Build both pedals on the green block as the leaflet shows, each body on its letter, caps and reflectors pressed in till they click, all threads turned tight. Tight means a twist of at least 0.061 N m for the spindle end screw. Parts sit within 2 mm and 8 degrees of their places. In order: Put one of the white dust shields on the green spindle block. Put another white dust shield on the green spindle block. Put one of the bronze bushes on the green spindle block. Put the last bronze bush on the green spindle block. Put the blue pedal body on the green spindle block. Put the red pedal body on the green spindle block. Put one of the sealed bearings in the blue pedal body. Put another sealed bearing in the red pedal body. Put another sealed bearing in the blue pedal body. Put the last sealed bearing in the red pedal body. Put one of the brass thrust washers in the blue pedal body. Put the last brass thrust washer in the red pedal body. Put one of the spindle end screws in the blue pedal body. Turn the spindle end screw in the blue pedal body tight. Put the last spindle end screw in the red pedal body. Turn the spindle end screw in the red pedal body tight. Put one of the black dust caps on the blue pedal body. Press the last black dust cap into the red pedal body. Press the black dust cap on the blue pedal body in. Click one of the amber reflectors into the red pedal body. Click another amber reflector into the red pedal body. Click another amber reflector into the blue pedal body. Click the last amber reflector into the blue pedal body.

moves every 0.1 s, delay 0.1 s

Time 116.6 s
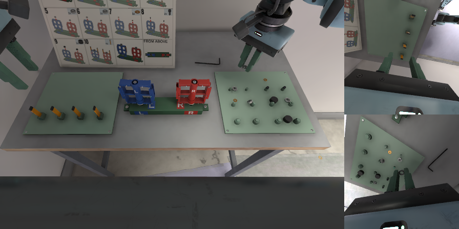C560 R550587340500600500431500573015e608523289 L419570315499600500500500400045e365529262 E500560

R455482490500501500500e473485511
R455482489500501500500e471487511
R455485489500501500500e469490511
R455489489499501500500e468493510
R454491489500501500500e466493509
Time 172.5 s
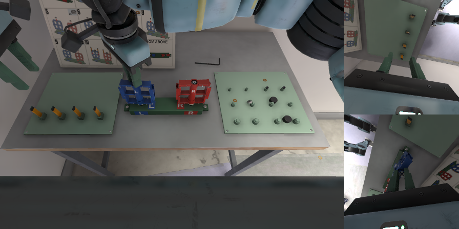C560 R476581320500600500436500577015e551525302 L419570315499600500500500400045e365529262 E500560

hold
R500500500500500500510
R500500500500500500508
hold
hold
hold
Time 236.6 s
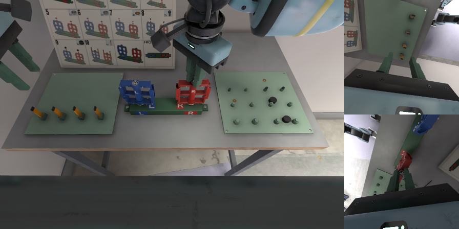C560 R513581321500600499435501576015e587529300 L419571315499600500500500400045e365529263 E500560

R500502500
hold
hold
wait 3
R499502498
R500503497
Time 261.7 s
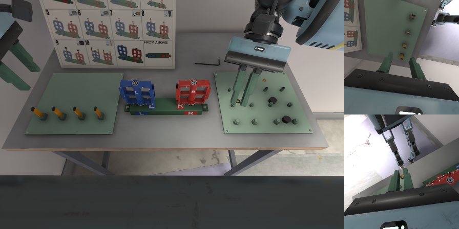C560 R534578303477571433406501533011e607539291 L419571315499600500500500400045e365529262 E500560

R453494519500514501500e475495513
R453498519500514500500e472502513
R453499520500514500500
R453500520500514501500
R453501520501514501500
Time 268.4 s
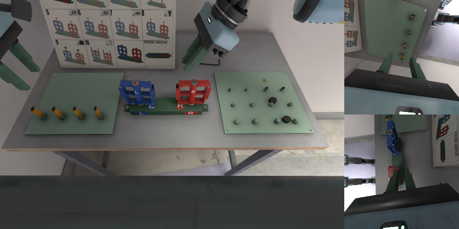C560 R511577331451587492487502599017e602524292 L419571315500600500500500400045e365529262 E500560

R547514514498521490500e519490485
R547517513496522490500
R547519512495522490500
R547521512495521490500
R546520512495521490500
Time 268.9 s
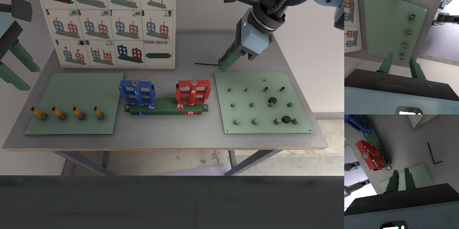C560 R537584338467594505528505596017e613521285 L419571315500600500500500400045e365529262 E500560

R546520512495521490500
R546520511495521490500e504498496
R547520511495521491500
R546519511495521491500
R543520510495520491500
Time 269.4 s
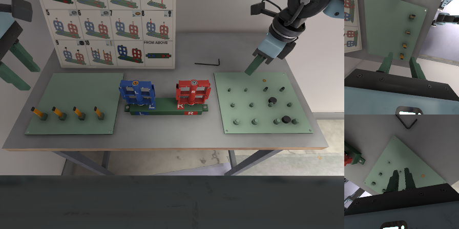C560 R562595344487599505564505577017e616522283 L419571315499600500500500400045e365529262 E500560

R538518509496518492500
R527516506497512494500
R516512503498507496500
R506508501
R501505500500501499500
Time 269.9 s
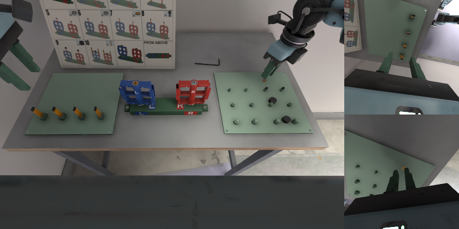C560 R579604348500600500583500556017e615525284 L419571315499600500500500400045e365530262 E500560

R500503500
hold
hold
R499500500
hold
hold
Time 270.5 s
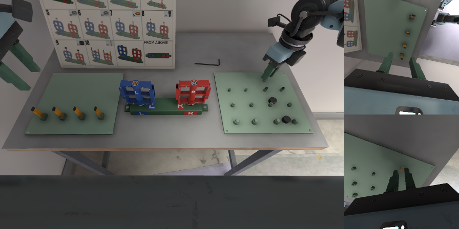C560 R580606348501600500584500555017e615526284 L419571315499600500500500400045e365530262 E500560

hold
R501501500500502500500
R501501500500505500500
R501501500500508500500
R501501501500509500500
R501501501500508500500
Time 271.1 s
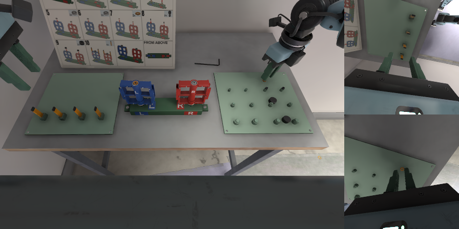C560 R580606348501600500587500549017e615526284 L419571315499600500500500400045e365530262 E500560

R500501500500506500500
hold
R500500500500501500500
hold
hold
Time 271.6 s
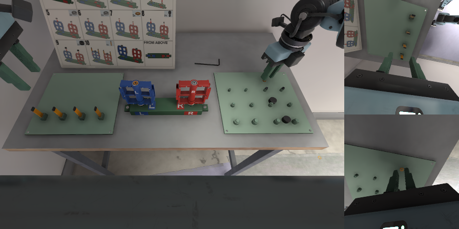C560 R580607348500600500591500541017e615526284 L419571315499600500500500400045e365530262 E500560

R500501500
R500502500e500499500
R500504500e500499500
R500505500e500501500
R500506500500500501500e501502500
R500505500e500501500
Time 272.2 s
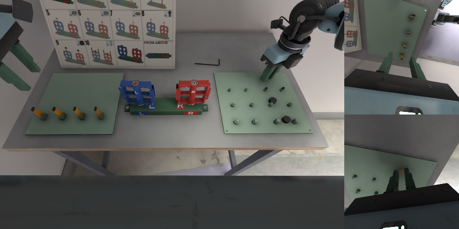C560 R580608348500600500591500541017e615526284 L419571315499600500500500400045e365529262 E500560

R501504500
R500504500
R500504500
R500503500
R500502500
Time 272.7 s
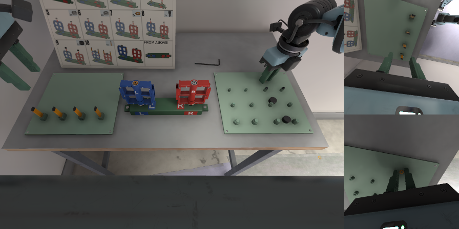C560 R580611348500600500591500541017e615527285 L419571315499600500500500400045e365529262 E500560

R500500500
hold
hold
hold
hold
hold
R500501500
R500501500500500500497
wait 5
R498501499500498500500
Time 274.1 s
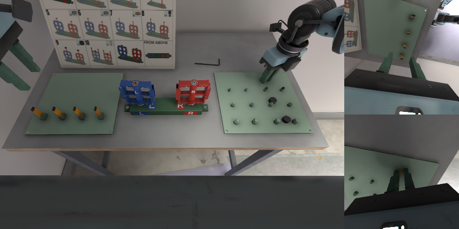C560 R581611348500600500591500541014e615527285 L419571315499600500500500400045e365529262 E500560

R496501498500496500500
R493501497500493500500
R491501496500490500500
R492501495500489500500
R493501495500489501500
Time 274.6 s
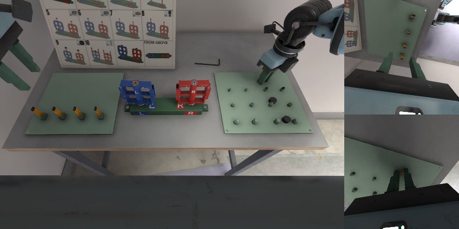C560 R578611347500600500586500552014e614527285 L419571315499600500500500400045e365530262 E500560

R493501495500488501500
R494501495500486500500
R494501494500485500500
R494501494500485500500
R494501493500484500500
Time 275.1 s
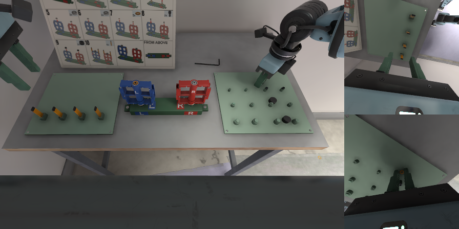C560 R574611344500600500570500571014e615527285 L419571315499600500500500400045e365529262 E500560

R494501493500484500500
R495501493500484500500
R495501492500483500500e501497500
R496501492500483500500
R496501491500484500500
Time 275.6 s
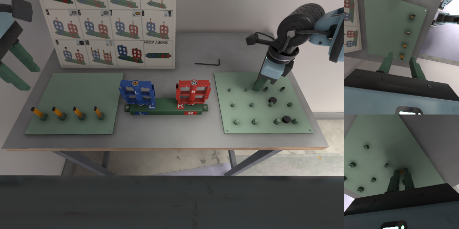C560 R571611340500600500545500590014e616527284 L419571315499600500500500400045e365529262 E500560

R497501492500485500500
R498502491499485500500
R498502491499486500500
R499501490500487500500
R499501490500489500500
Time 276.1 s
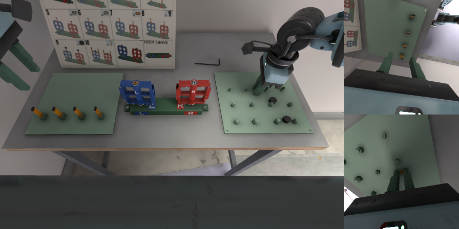C560 R570611336500600500518500598014e617527282 L419571315499600500500500400045e365529262 E500560

R499501491500490500500
R499502491500490500500
R500502490500491500500
R501502489499493500500
R501502489499494500500
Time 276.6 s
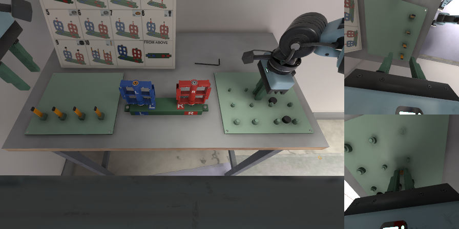C560 R569611331500600501499499600013e620527280 L419571315499600500500500400045e365529262 E500560

R501502490499494500500
R501502490499495500500
R501502490500496500500e503497496
R501502490500497500500
R502502490
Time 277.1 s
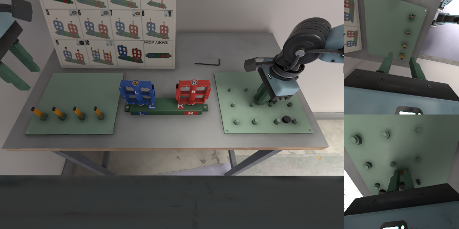C560 R569611326500600501489499599013e622526278 L419571315499600500500500400045e365530262 E500560

R502502489499499500500
R502502489
R502502490
R501502490500501500500
R501502491500502500500
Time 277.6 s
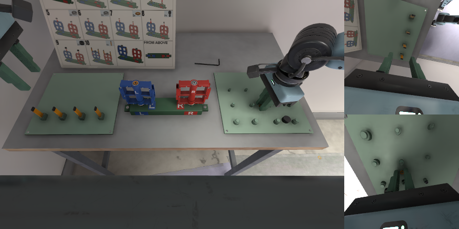C560 R570611321500600500488500599013e624526275 L419571315499600500500500400045e365530263 E500560

R501502490499503501500
R501502489499504501500
R501502489500505500500
R501502489500506500500
R501502489499506500500
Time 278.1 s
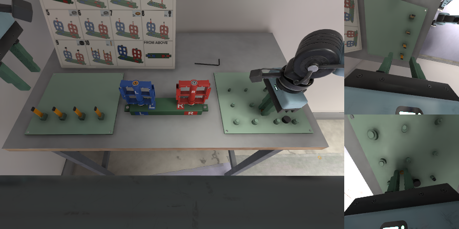C560 R570611317500600501494499600013e627526272 L419571315499600500500500400045e365530262 E500560

R500502489499505500500
R500502489e505506495
R500502489e505509495
R500502489
R500502489
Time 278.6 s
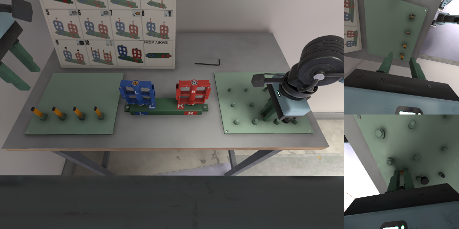C560 R571611312500600501499499600013e629528269 L419571315499600500500500400045e365529262 E500560

R500502489
R500502490
R500502493
hold
hold
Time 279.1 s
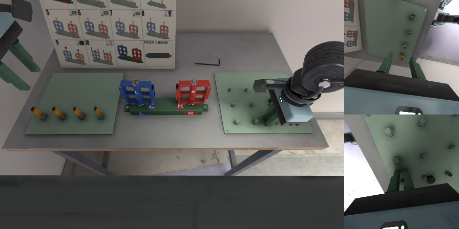C560 R570611308500600501499499600013e631529267 L419571315499600500500500400045e365529262 E500560

hold
R501502495
R501502491
R500502489
R500502489
R500502491
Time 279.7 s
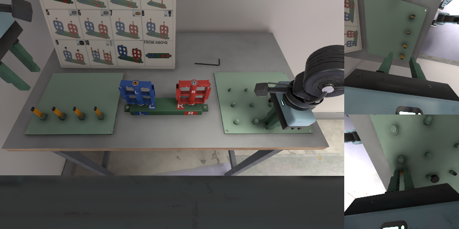C560 R570611305500600501499499600013e632529266 L419571315499600500500500400045e365529262 E500560

R500502491
R500502492
R500502493
R500502494
R500502495
